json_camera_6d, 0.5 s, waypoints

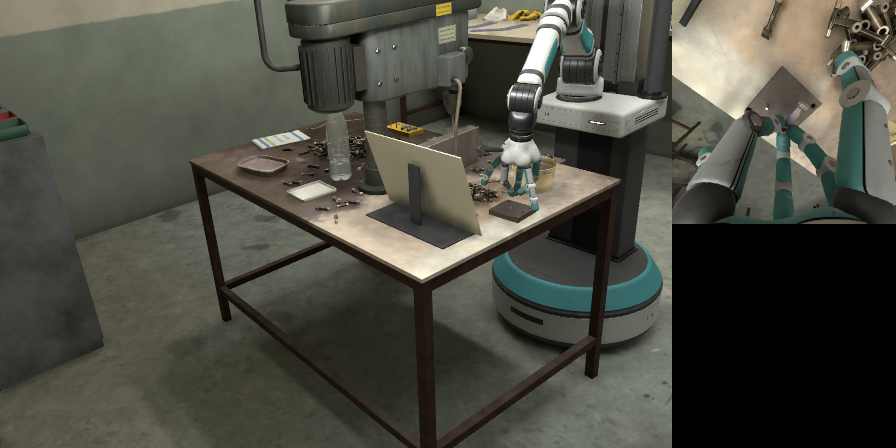R 475 -88 1645, 6 86 51, 87 -30 40, 6, tips 0 -12 146, 89 -29 145, 7 9 146, -7 8 146, -100 -32 140. Base. Camera 728, -9 -90 -42
{"arm": {"position": [0.475, -0.088, 1.645], "rotation": [-0.495, -0.414, 0.764, 0.867, -0.298, 0.399], "gripper": 0.006, "thumb": [0.000, -0.012, 0.146], "index": [0.089, -0.029, 0.145], "middle": [0.007, 0.009, 0.146], "ring": [-0.007, 0.008, 0.146], "little": [-0.100, -0.032, 0.140]}, "base": [0.000, 0.000, 0.000]}

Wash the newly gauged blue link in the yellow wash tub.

{"arm": {"position": [0.537, -0.160, 1.702], "rotation": [-0.402, -0.396, 0.826, 0.912, -0.251, 0.324], "gripper": 0.000, "thumb": [-0.001, 0.000, 0.139], "index": [0.090, -0.029, 0.145], "middle": [0.001, 0.000, 0.140], "ring": [-0.002, 0.000, 0.140], "little": [-0.100, -0.032, 0.140]}, "base": [0.000, 0.000, 0.000]}
